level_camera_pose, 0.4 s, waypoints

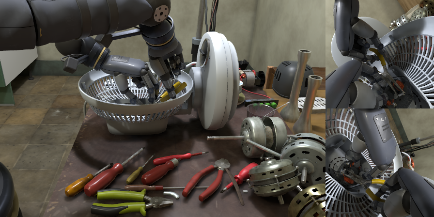R 26 290 656, 36 92 -11, -10 16 98, 0, tips 15 37 124, 16 57 126, 6 45 63, -10 43 56, -22 42 51. L -37 335 697, 37 93 3, -93 37 6, 12, tips 15 -33 124, 24 -60 125, 7 -60 125, -10 -40 66, -21 -39 59. Camera 396, 1 45 89, 100 -2 0
R506573414536592489490516598000t500500500i500500500m500500500r500500500l500500500 L491584424537593503407537506012t500500500i500500500m500500500r500500500l500500500

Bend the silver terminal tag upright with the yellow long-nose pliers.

R506572414536592489489516598000t501520492i503481492r500499500l501499501 Li499499501
